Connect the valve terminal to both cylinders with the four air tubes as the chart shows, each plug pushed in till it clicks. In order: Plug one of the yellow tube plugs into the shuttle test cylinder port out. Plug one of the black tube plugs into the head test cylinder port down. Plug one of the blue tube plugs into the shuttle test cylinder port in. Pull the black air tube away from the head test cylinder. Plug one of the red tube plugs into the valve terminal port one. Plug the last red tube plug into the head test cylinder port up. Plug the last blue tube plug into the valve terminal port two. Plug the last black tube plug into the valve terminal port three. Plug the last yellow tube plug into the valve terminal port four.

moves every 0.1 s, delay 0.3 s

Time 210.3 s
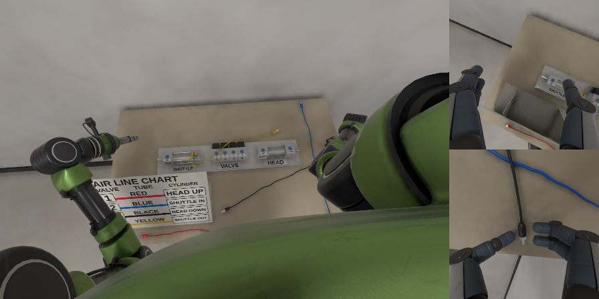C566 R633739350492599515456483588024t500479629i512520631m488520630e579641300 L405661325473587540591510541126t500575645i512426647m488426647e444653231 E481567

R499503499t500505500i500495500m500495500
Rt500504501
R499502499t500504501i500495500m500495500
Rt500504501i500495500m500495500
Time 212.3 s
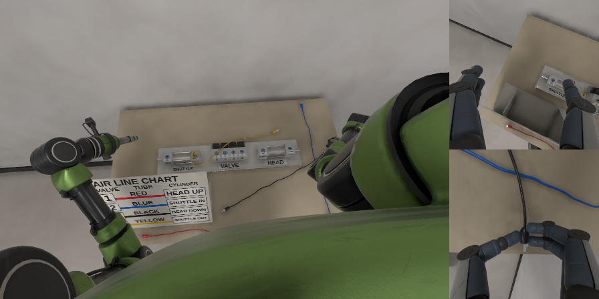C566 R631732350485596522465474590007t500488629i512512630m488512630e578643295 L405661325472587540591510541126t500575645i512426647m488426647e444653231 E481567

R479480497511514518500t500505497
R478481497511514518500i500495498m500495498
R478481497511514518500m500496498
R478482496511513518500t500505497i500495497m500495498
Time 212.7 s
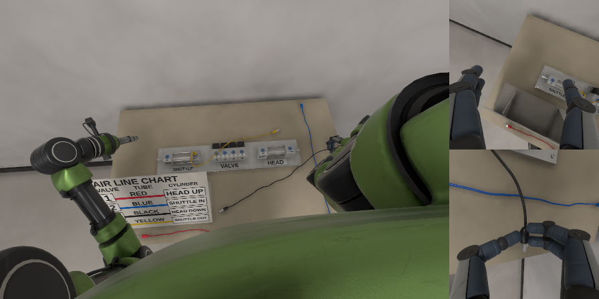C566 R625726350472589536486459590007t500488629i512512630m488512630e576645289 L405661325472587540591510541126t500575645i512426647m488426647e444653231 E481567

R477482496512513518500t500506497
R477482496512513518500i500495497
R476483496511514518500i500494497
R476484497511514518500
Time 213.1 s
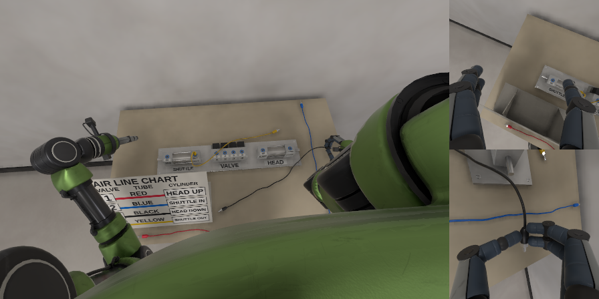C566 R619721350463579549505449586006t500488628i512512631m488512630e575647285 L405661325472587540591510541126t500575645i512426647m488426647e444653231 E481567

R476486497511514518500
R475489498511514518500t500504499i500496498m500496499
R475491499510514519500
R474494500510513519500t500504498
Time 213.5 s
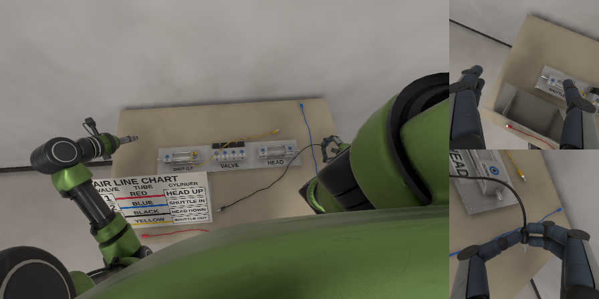C566 R612716349458565564528442577006t500489628i512511631m488512630e571649280 L405661325472587540591510541126t500575645i512426647m488426647e444653231 E481567

R474496500510513519500
R474499501510513519500
R474500500509514519500
R475501501509514519500
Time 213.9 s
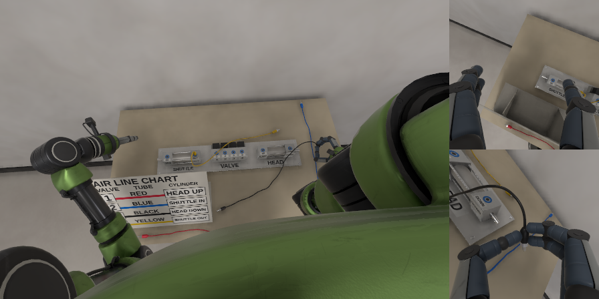C566 R603712350458546578553443563006t500488629i512512631m488512631e564651275 L405661325473587540591510541126t500575645i512426647m488426647e444653231 E481567

R474501501509514519500
R474501501509514519500
R474502501509514519500
R474502501509514519500
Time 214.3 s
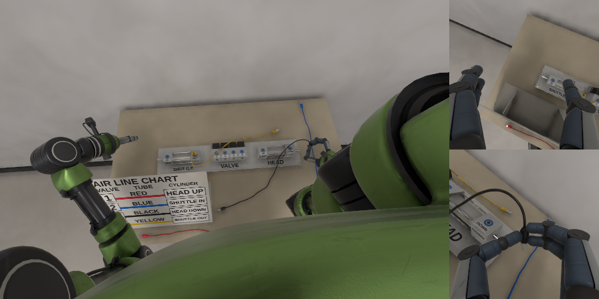C566 R596712351461532587570449550006t500489629i512512631m488512631e560652272 L405661325473587540591510541126t500575645i512426647m488426647e444653231 E481567

R475503501509514519500
R476503501509514519500
R478504500508513518500
R481505500507513517500
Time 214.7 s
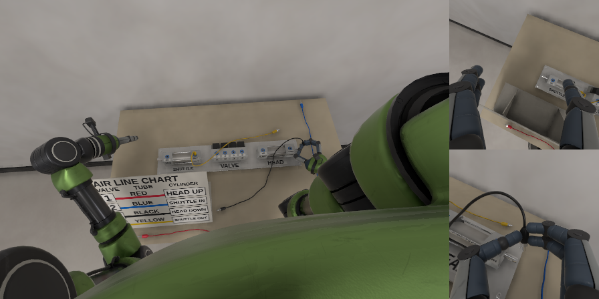C566 R587713352472514595587463532006t500489629i512512631m488512631e554653268 L405661325473587540591510541126t500575645i512426647m488426647e444653231 E481567

R485506499506511515500
R489506499505510513500
R493505499504507509500
hold
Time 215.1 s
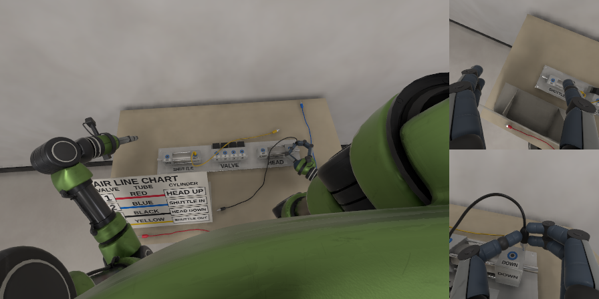C566 R581713353483503598596477518006t500489628i512512631m488512631e551653267 L405661325473587540591510541126t500575645i512426647m488426647e444653231 E481567

R499501499501502503500
R500500499
hold
hold
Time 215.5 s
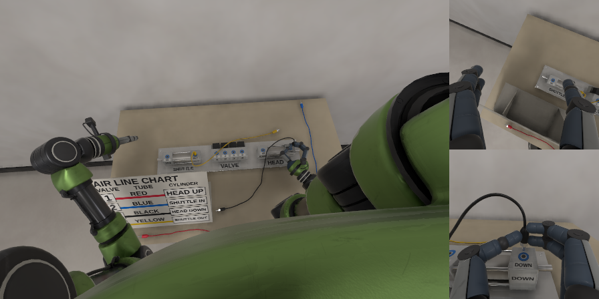C566 R579715353492496600599488508006t500489628i512512631m488512631e550653266 L405661325473587540591510541126t500575645i512426647m488426647e444653231 E481567

Ri500495497m500496497
R500500497t500507496i500493496m500493496
R500502496501500500500t500509495i500491495m500492496
R500503495m500492496
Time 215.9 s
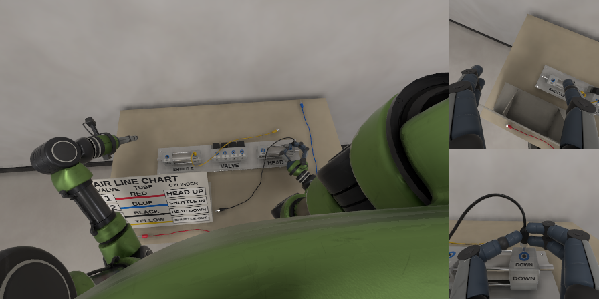C566 R578715353492496600599489507006t500489628i512512631m488512631e550653266 L405661325473587540591510541126t500575645i512426647m488426647e444653231 E481567

R501505496
R501505497501500501500i500490494m500491495
R500506498
R500506499
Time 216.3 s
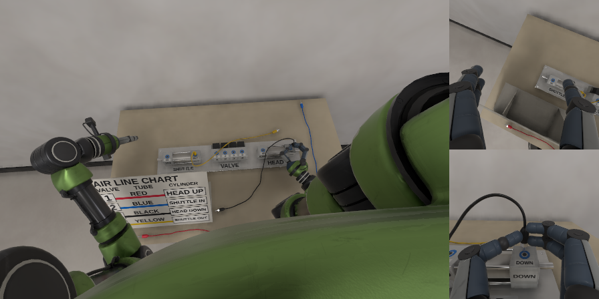C566 R578716352492496600599489507005t500489628i512511631m488512631e551653267 L405661325473587540591510541126t500575645i512426647m488426647e444653231 E481567

R499507499
R500506499
R500507499
R500507499
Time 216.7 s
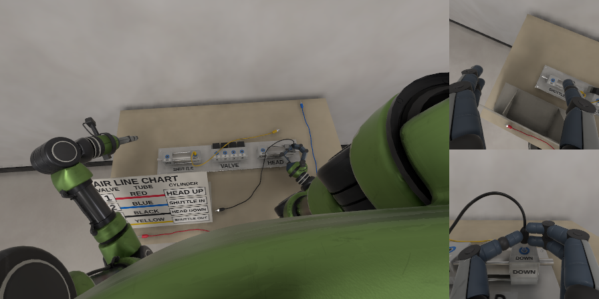C566 R579718352492495600599490507005t500489628i512511631m488512631e553653268 L405661325473587540591510541126t500575645i512426647m488426647e444653231 E481567

R499507499t500510494i500489493m500490494
R499507499t500511493i500488492m500488493
R499507499t500512493i500487492
R499507499t500511494
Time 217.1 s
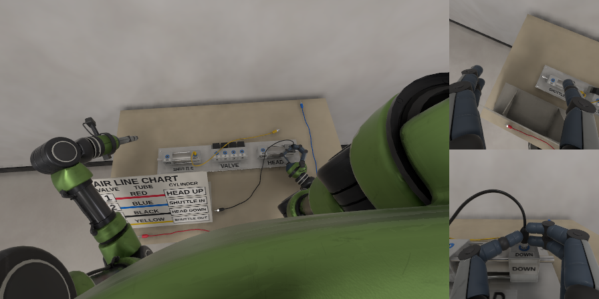C566 R579720352492495600599490507005t500490628i512511631m488512631e556652270 L405661325473587540591510541126t500575645i512426647m488426647e444653231 E481567

R499506499499500500500i500486491
hold
hold
hold
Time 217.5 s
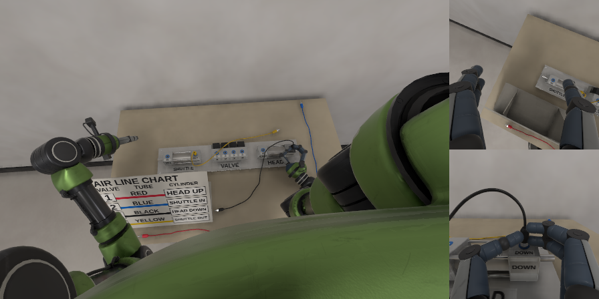C566 R579721352492495600599490507004t500491627i512512631m488512631e558652271 L406661325473587540591509541126t500575645i512426647m488426647e444653232 E481567

R500499498
R500497498
R500496499
hold
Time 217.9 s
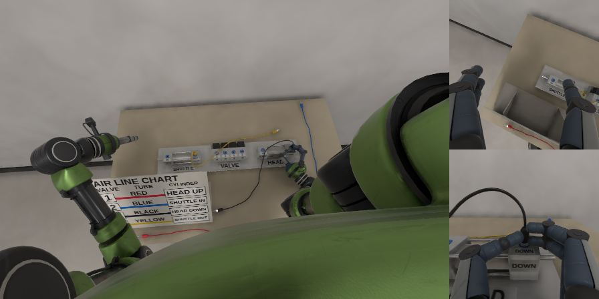C566 R579721352492495600599489507004t500491627i512512631m488512631e558652271 L405661325473587540591510541126t500575645i512426647m488426647e444653231 E481567

Rt500506498i500489492m500490494
R500497498t500507497m500489493
Rt500508496i500488491m500488493
Rt500510495i500487490m500487492
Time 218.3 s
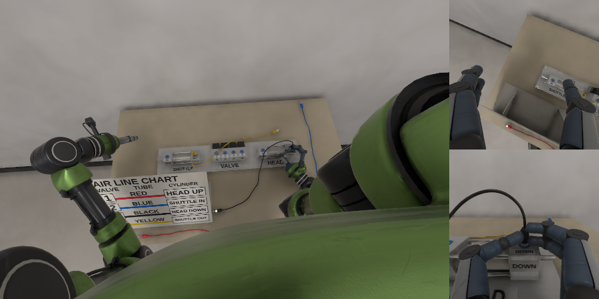C566 R578721351492496600599490507004t500491627i512511631m488512631e556652270 L405661325473587540591510541126t500575645i512426647m488426647e444653231 E481567

hold
hold
Ri500487490
hold
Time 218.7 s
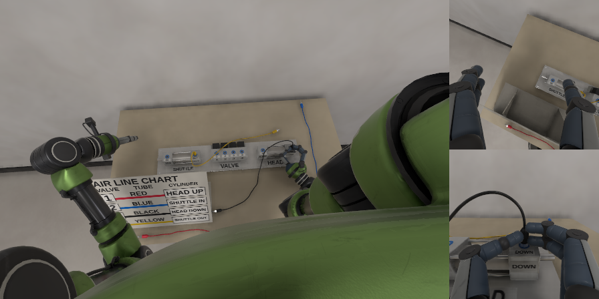C566 R579720351492495600599490507004t500490628i512511631m488512631e556652270 L405661325472587540591510541126t500575645i512426647m488426647e444653231 E481567

hold
hold
hold
hold
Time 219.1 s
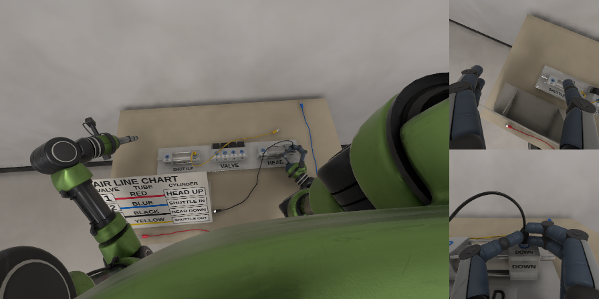C566 R579721351492495600599490507004t500490628i512511631m488512631e556652270 L405661325473587540591510541126t500575645i512426647m488426647e444653231 E481567

hold
hold
hold
hold
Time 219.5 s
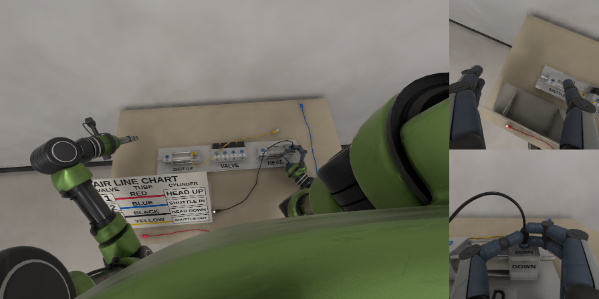C566 R579721351492495600599490507004t500490628i512511631m488512631e556652270 L405661325473587540591510541126t500575645i512426647m488426647e444653231 E481567

hold
hold
hold
hold
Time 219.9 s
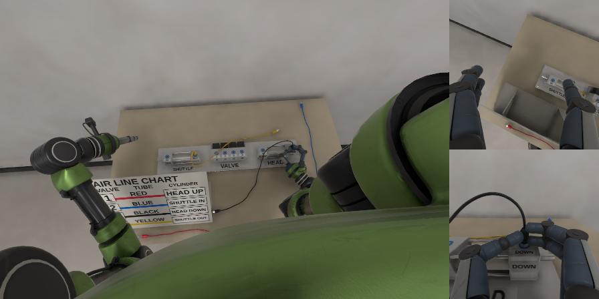C566 R579721351492495600599490507004t500490628i512511631m488512631e556652270 L405661325473587540591510541126t500575645i512426647m488426647e444653231 E481567

hold
Rt500509496i500486489m500487491
hold
Rt500507497i500489492m500490494
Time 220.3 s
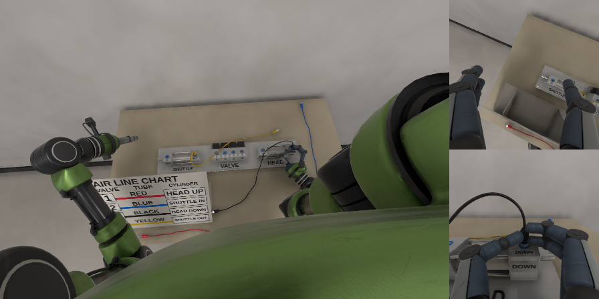C566 R579721351492495600599490507004t500490628i512511631m488512631e556652270 L405661325473587540591510541126t500575645i512426647m488426647e444653231 E481567

Rt500502499i500496498m500496498
R500499498t500499500i500501500m500501500
R500499494t500498500i500503500m500502500
R500498489t500497500i500504500m500504500
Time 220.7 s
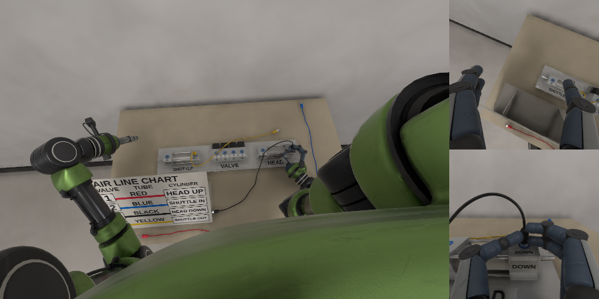C566 R579720351492495600599490507004t500490628i512510631m488511631e556652270 L405661325473587540591510541126t500575645i512426647m488426647e444653231 E481567

R501494479497500500500t500496500i500505500m500505500
R502487469493500500500t500492501i500508500m500507500
R502475463488500499500t500493501
R502464462484500499500i500504500
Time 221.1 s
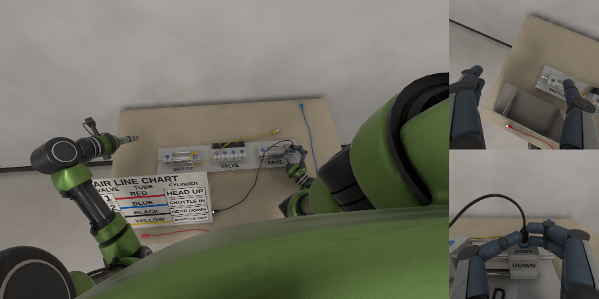C566 R579720350492495600599490507008t500488628i512513631m488513631e556652269 L405661325473587540591510541126t500575645i512426647m488426647e444653231 E481567

R503459468482502497500t500497501
R505460474482504496500
R509463479481507495500
R514465480480508494500
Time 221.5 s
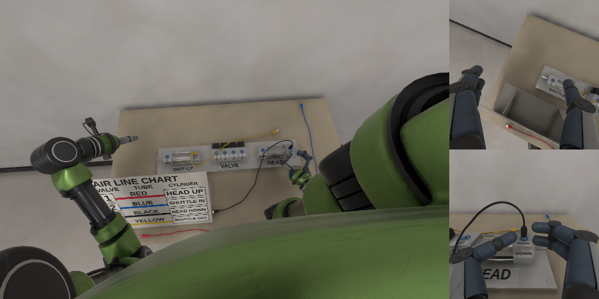C566 R580713339492508599599490509022t500480629i512520631m488520631e537652261 L405661325472587540591510541126t500575645i512426647m488426647e444653231 E481567

R517469479479509494500
R519474477479509493500
R520484475479509494500
R521495473478509494500
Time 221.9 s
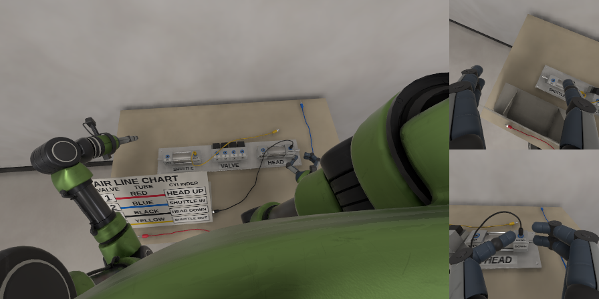C566 R583702332499530595599486505024t500479630i512520631m488520631e523649259 L406661325473587540591510541126t500575645i512426647m488426647e444653231 E481567

R522506471478508495500
R522516468477508495500t500499500
R524523466477507496500
R525528464476507497500
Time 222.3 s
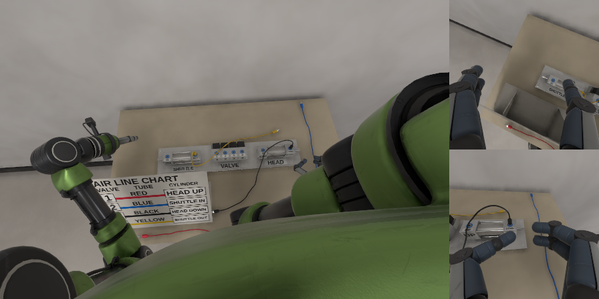C566 R588697326510548587598480500024t500479630i512520631m488520631e519647259 L405661325473587540591510541126t500575645i512426647m488426647e444653231 E481567

R526531462475506497500
R525532460475505498500
R526532458475505498500
R526532457475505499500
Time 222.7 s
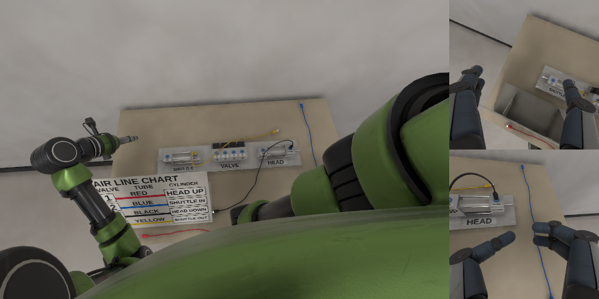C566 R596704315519567571597475498025t500478630i512520631m488520631e519648261 L405661325473587540591510541126t500575645i512426647m488426647e444653231 E481567

R527531456475505500500
R527530455475505500500
R527528455475504501500
R526526455475504502500
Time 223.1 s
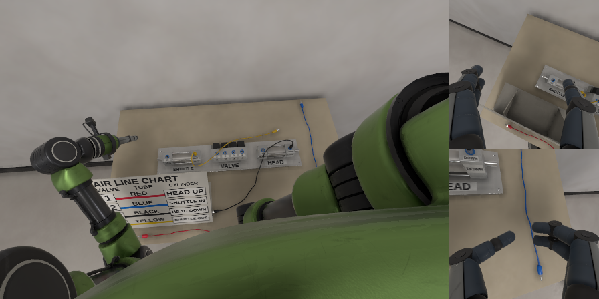C566 R604715302524583550596473500025t500478630i512520631m488520631e524649262 L405661325473587540591510541126t500575645i512426647m488426647e444653231 E481567

R524522459476503504500
R521519463479502505500
R516516471483502506500
R511513479487501506500
